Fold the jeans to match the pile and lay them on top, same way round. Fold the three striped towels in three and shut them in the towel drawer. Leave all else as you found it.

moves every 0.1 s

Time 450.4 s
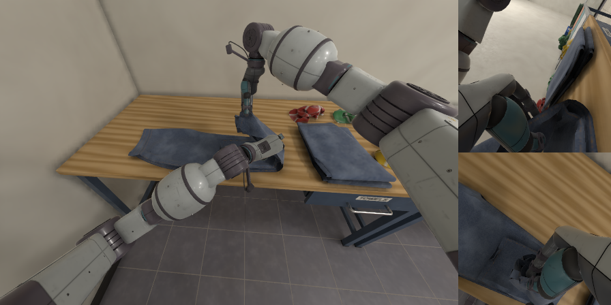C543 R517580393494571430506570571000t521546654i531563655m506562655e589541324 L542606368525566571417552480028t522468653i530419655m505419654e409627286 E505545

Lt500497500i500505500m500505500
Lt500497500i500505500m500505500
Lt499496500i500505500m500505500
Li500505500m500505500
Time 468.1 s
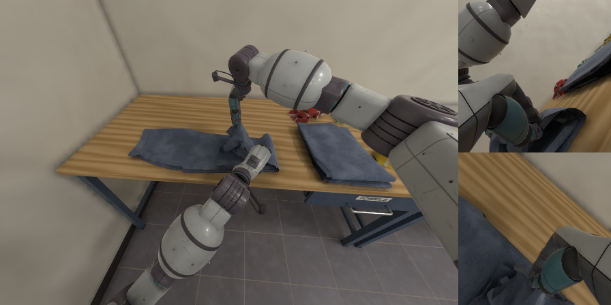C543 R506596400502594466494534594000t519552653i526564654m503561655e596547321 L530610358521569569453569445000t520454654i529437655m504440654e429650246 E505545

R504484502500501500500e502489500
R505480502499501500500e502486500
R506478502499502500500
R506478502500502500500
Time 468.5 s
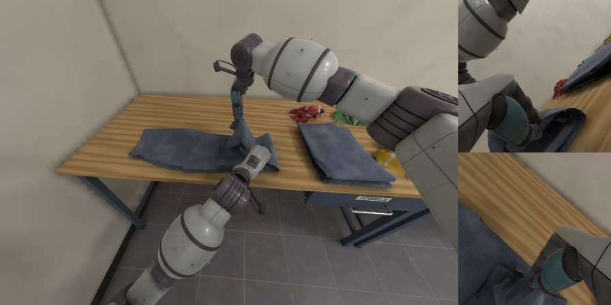C543 R508589401502594466496534594000t519552653i526564654m503561655e597542321 L530610358521569569453569445000t520454654i529437655m504440654e429650246 E505545

R506477503500502500500
R506478503500502500500
R505482502
R503487501
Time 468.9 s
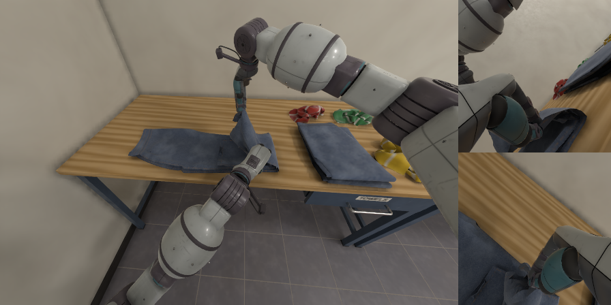C543 R511579402500594466499534594000t519552653i526564654m503561655e597538321 L530610358521569569453569445000t520454654i529437655m504440654e429650246 E505545

R502492501
L500501499499500500500
hold
hold
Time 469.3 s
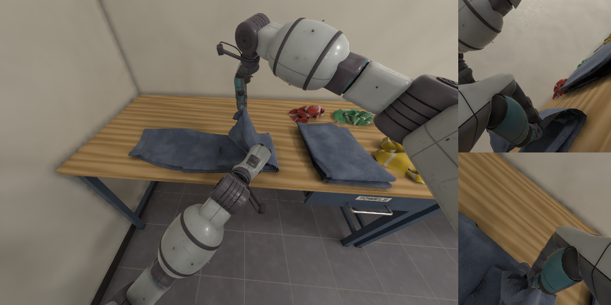C543 R511578402500594466499534594000t519552653i526564654m503561655e597537321 L530610358521569569453569445000t520454654i529437655m504440654e428650247 E505545

hold
hold
hold
hold
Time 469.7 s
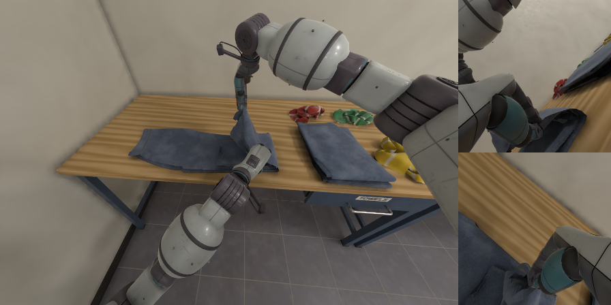C543 R511578402500594466499534594000t519552653i526564654m503561655e597537321 L530610358521569569453569445000t520454654i529437655m504440654e428650247 E505545

hold
hold
L500500500500500500500
hold
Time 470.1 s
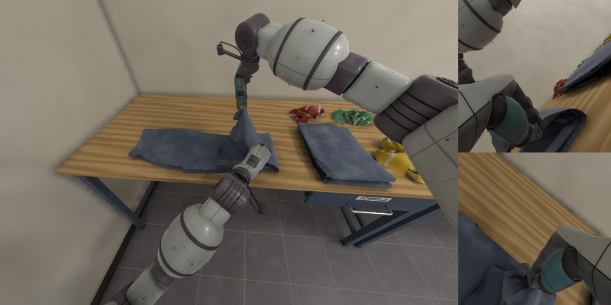C543 R511578402500594466499534594000t519552653i526564654m503561655e597537321 L530610358521569569453569445000t520454654i529437655m504440654e428650247 E505545

hold
hold
R499499500
R499499499501500500500 Lt504474490i500517493m502505496
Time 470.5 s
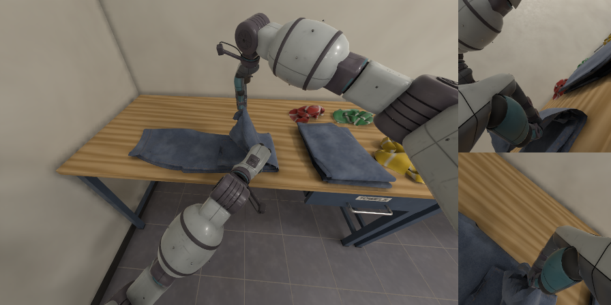C543 R511578402500594466499534594000t519552653i526564654m503561655e597537321 L530609358521569569453569445000t520454654i529437655m504440654e428650247 E505545

R499500498502500500500 L501501498t502494497i501498499m501490500
R500500496503500500500 Lt501515500i500481501m501478501
R500500495503500500500 Lt501522500i499475500m501474500
R499500494504500500500 L500500499t501523500i499477499m502478499
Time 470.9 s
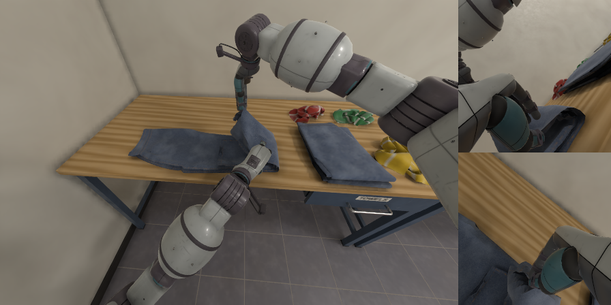C543 R511578401500595470499530595000t519552653i526564654m503561655e600538320 L530610357521569569453569445032t522469653i530418655m505416654e429650247 E505545

R499501493504500500500 Lt500511500i500486499m501488500
R499501493504500500500 L500499499t500503500i500495499m500496500
R499500494503500500500
R500500493503500500500 L500500499499500500500t500499500
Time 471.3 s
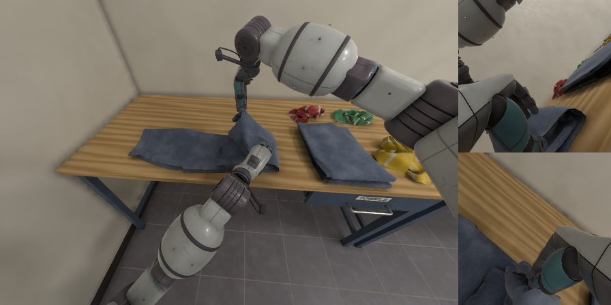C543 R511578399500597475499525597000t519552653i526564654m503561655e603539319 L530609357521569569453569445046t522476653i529409654m506408654e429650246 E505545

R499500493504500500500 L500500500m500501500
R499501494504500500500
R499501494503500500500
R500501495503501500500 L500500499
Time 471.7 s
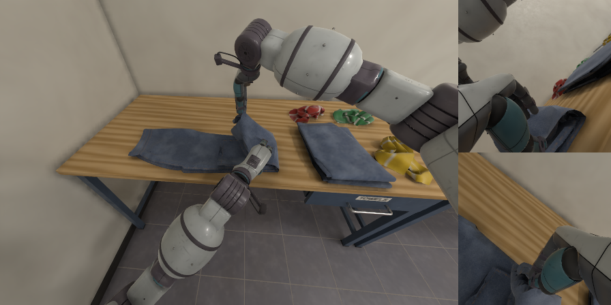C543 R511578396500598480499520598000t519552653i526564654m503561655e606540317 L530610357521570568453568444045t522475653i529410654m506409654e429650247 E505545

R500500496
R500500498501500500500
hold
hold
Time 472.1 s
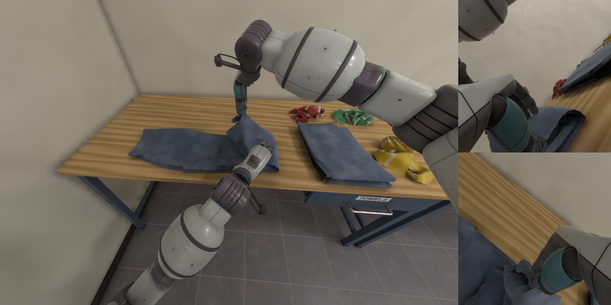C543 R511579395500598483500517598000t519552653i526564654m503561655e607540316 L530609357521570568453568444045t522475653i529410654m506409654e429650247 E505545

L498498496
L495495491500499500500
L491492485
L489491482
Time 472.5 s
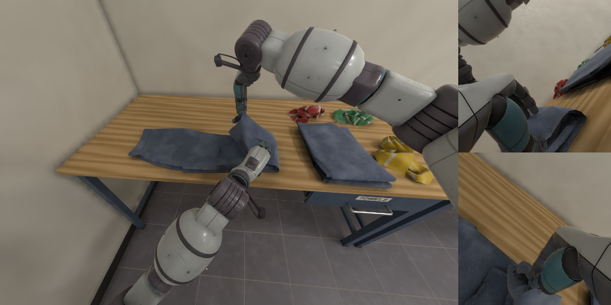C543 R511579395500598482499518598000t519552653i526564654m503561655e607540316 L528607352520570568453568444045t522475653i529410654m506409654e428651244 E505545

L487491484
L486491488
L484492493501498499500
L483493496501497499500
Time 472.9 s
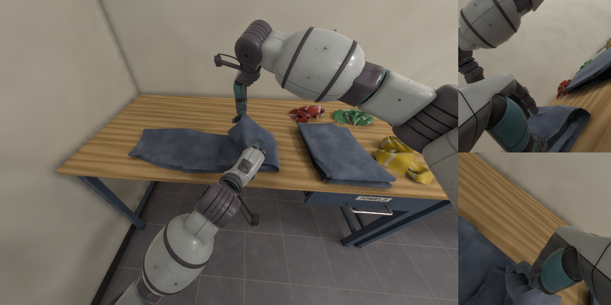C543 R511579395500598482499518598000t519552653i526564654m503561655e607540316 L522604348520569569455569444045t522475653i529410654m506409654e424651240 E505545

L482493497501496498500
L480492498502496498500
L480493498502496498500
L479494498502496498500e490499489
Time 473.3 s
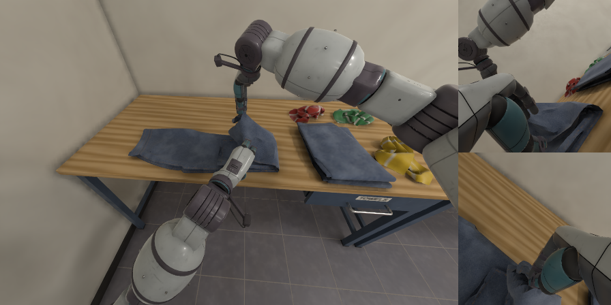C543 R511579395500598482499518598000t519552653i526564654m503561655e607540316 L513600347518567572460572443045t522475653i529410654m506409654e421651236 E505545

L478494497501496498500
L477495497501496498500
L481496498501496499500
L486497499501497499500
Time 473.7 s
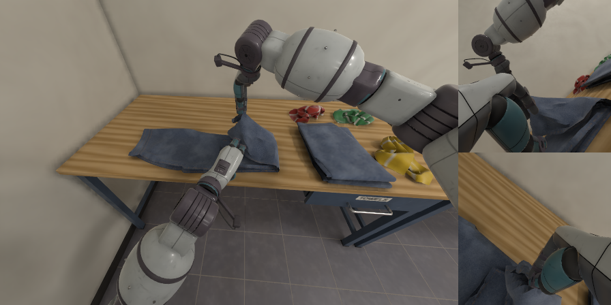C543 R511579395500598482499518598000t519552653i526564654m503561655e607540316 L504598346516566574465574442045t522475653i529410654m506409654e417651231 E505545

L493498500
L498499500
L500500500
hold
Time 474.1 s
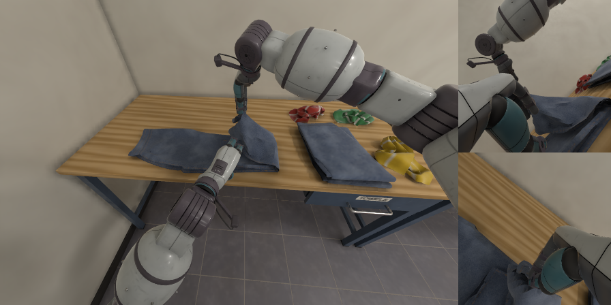C543 R511579395500598482499518598000t519552653i526564654m503561655e607540316 L503598346516565574466574442045t522475653i529410654m506409654e416651229 E505545

hold
hold
hold
hold
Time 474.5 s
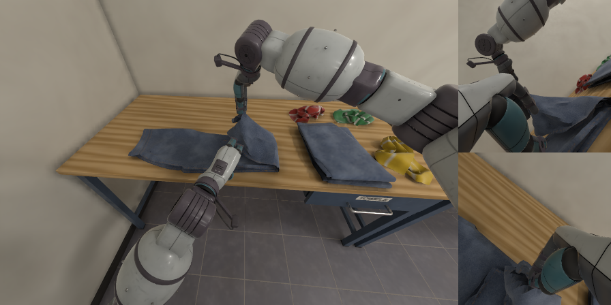C543 R511579395500598482499518598000t519552653i526564654m503561655e607540316 L503598346516565574466574442045t522475653i529410654m506409654e416651229 E505545

hold
hold
hold
hold
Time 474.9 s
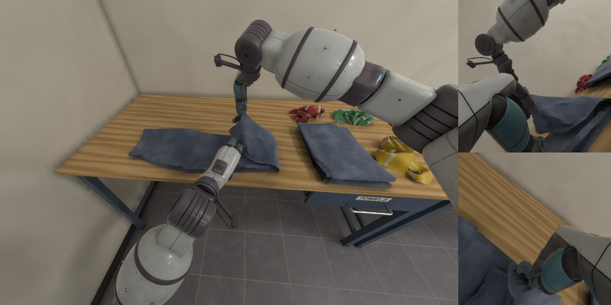C543 R511579395500598482499518598000t519552653i526564654m503561655e607540316 L503598346516565574466574442045t522475653i529410654m506409654e416651229 E505545

hold
hold
hold
hold
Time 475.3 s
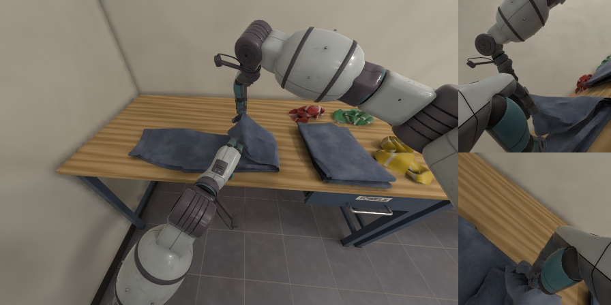C543 R511579395500598482499518598000t519552653i526564654m503561655e607540316 L503598346516565574466574442045t522475653i529410654m506409654e416651229 E505545

hold
hold
hold
hold
hold
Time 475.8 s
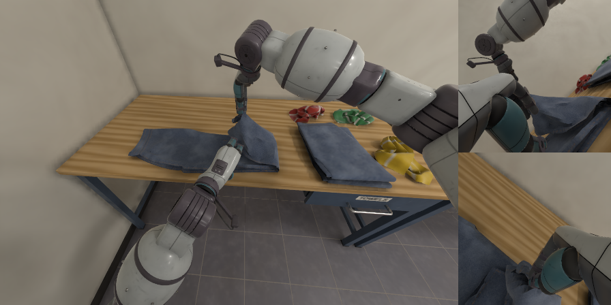C543 R511579395500598482499518598000t519552653i526564654m503561655e607540316 L503598346516565574466574442045t522475653i529410654m506409654e416651229 E505545

hold
hold
hold
hold
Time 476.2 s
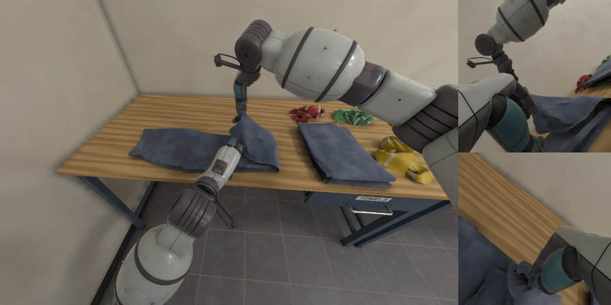C543 R511579395500598482499518598000t519552653i526564654m503561655e607540316 L503598346516565574466574442045t522475653i529410654m506409654e416651229 E505545

hold
hold
hold
hold
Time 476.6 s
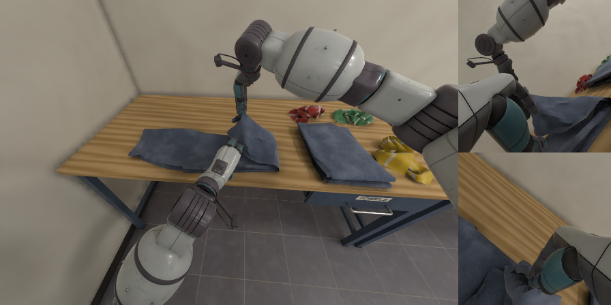C543 R511579395500598482499518598000t519552653i526564654m503561655e607540316 L503598346516565574466574442045t522475653i529410654m506409654e416651229 E505545

hold
hold
hold
hold
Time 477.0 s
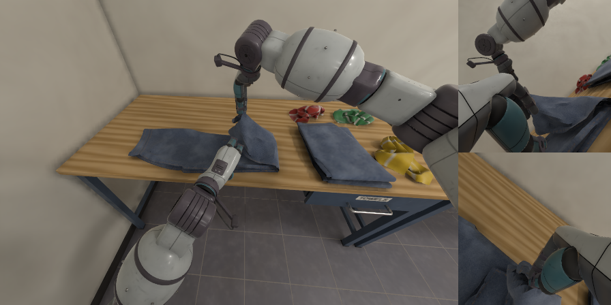C543 R511579395500598482499518598000t519552653i526564654m503561655e607540316 L503598346516565574466574442045t522475653i529410654m506409654e416651229 E505545

hold
hold
hold
hold
hold
